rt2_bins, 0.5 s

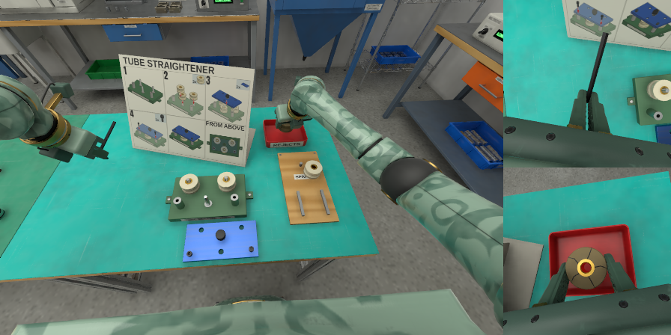R 667 -164 72, 48 6 -87, 12 -99 0, 53. L 476 344 178, 37 1 -93, -33 -94 -14, 5. Base. Head -4 54. Camera 136 -5 555, 59 -4 -81, -7 -100 0

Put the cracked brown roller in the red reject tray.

0 128 128 93 128 128 128 156 128 128 128 128 128 128 254 128 128 128 128 128
